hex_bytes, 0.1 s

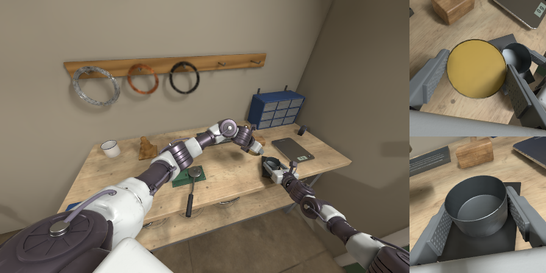R 382 602 521, -10 28 96, 99 0 10, 75. L 273 512 553, 54 71 45, 64 -1 -76, 80. Camera 642, 0 61 79, 100 0 0

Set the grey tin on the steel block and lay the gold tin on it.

8007FF8008008008006018748ED8877B381B85B53B
